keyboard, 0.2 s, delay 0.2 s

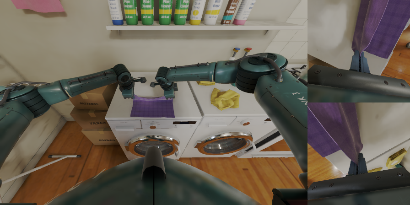R 117 420 479, 36 87 33, 0 -35 94, 2. L -127 416 471, 5 93 35, 0 35 -94, 2. Base. Head 0 45. Camera 1358, 0 71 71, 100 0 0

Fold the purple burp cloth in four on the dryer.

R> d1 f8 s16 i4 x2 L> f8 s18 i4 x2
